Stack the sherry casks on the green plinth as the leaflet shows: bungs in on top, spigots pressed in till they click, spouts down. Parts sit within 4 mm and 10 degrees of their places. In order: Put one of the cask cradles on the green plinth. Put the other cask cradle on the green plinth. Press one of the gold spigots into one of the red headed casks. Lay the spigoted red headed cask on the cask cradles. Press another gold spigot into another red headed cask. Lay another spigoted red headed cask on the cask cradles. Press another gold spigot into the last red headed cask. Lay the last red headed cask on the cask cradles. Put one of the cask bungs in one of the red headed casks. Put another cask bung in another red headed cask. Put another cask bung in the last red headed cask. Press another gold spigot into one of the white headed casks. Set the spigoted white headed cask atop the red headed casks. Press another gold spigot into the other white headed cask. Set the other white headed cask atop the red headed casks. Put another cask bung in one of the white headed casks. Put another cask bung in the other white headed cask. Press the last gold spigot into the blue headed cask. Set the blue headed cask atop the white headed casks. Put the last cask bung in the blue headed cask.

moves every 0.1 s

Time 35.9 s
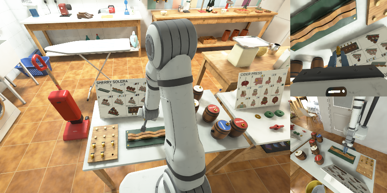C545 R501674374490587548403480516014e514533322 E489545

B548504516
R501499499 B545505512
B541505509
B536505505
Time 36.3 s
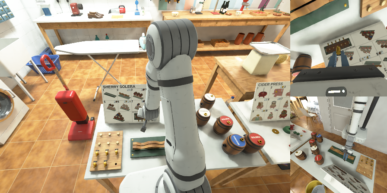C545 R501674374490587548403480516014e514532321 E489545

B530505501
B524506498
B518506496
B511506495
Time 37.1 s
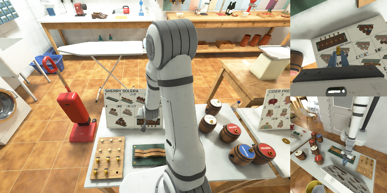C545 R501674374490587548403480516014e514532322 E489545

hold
hold
R505499501499501500500 B500500500
R512498502498503500500
R525497506497507501500
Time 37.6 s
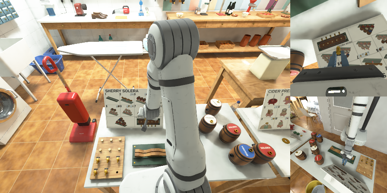C545 R503673374491588547404480518014e516532322 E489545

R537496510495510501500
R549495513493512500500
R557494514492514500500
R561494515492514500500
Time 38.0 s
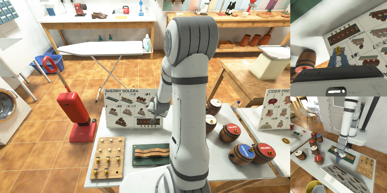C545 R521672379497591540408481535014e526531321 E489545

R562493516493514499500
R563493517493513498500
R563494517492513498500
R564494517491512497500
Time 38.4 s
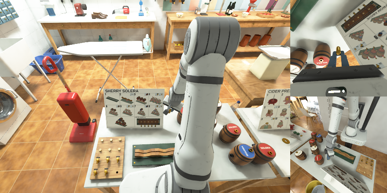C545 R546669386504595530416487553014e537532323 E489545

R562495515491511496500
R555495513492509496500
R545496509494508497500
R530497506496505497500
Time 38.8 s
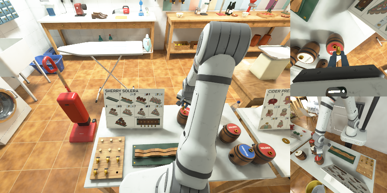C545 R566668390511597519423496563014e546535326 E489545

R516498503497503498500
R506499502
hold
hold
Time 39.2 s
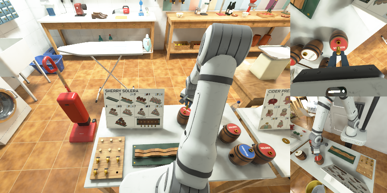C545 R573667391514598515425500567014e548536327 E489545

hold
hold
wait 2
R499502500
R499504499
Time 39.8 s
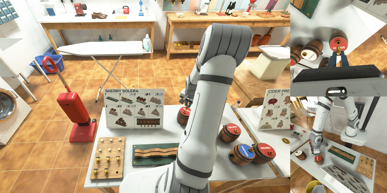C545 R572668391514598515425500566014e548536327 E489545

R498508498
R497511498500501500500
R497514498
R498514499
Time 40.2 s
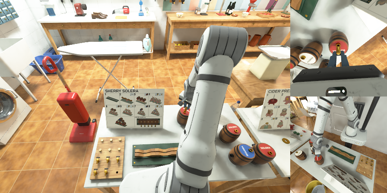C545 R572672391514598515426500567014e548538330 E489545

R499512499
R500509500
R500505500
R500502500
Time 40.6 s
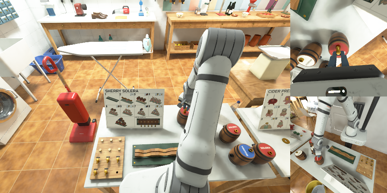C545 R571675391514598516426500567014e549540332 E489545

hold
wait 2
R500504500
R500506500
R500510500
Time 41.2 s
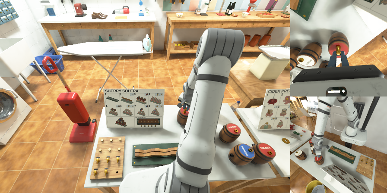C545 R571675391514598516426500567014e549540333 E489545

R500514501499500501500
R500516501
R500517501
R500516500
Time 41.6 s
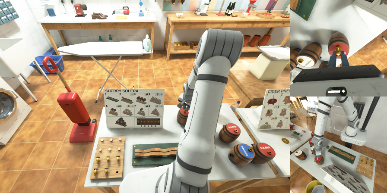C545 R572676392514598516426500567014e549541334 E489545

R500515501
R500513501
R500511501
R500507501
R500503500
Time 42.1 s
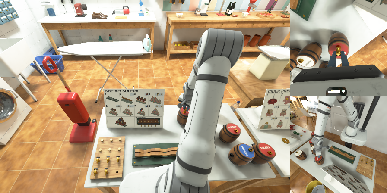C545 R572676391514598516426500567014e549541334 E489545

R500499500
R499495500
R499494500
R500494500
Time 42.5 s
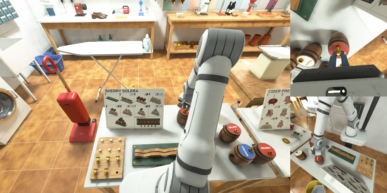C545 R571675390513598514426500567014e549540332 E489545

hold
hold
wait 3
R500500499
hold
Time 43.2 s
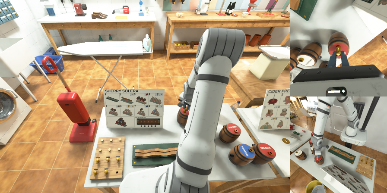C545 R571675391513598515426500567014e549540332 E489545

R500502500
R500502500
R500502500
R500501499
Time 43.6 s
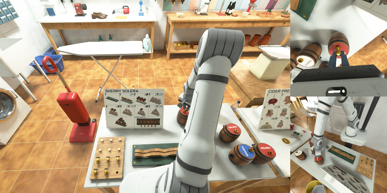C545 R571676391513598515426500567014e549540332 E489545

hold
R500501500500500500510
hold
hold
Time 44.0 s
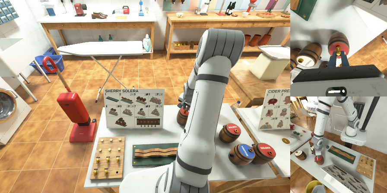C545 R571676391513598515426500567016e549540332 E489545

hold
hold
hold
R501499500499500500540
